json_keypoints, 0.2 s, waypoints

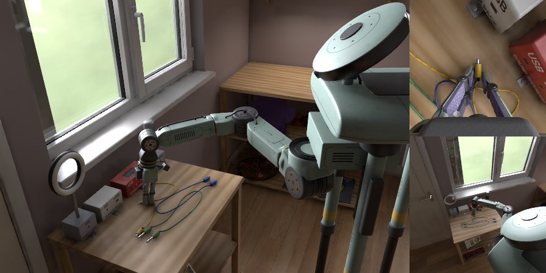R 785 -200 781, 12 7 -99, 50 -86 0, 16. Base. Camera 456 956 1664, 7 -88 -47, -100 -6 -3
{"arm": {"points": [769.9, -208.3, 899.5, 775.6, -184.3, 780.7, 793.5, -215.1, 780.7]}, "base": [0.0, 0.0, 0.000]}

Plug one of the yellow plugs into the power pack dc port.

{"arm": {"points": [770.2, -209.1, 897.8, 779.9, -192.2, 778.9, 790.0, -209.5, 779.0]}, "base": [-0.1, -0.2, 0.000]}
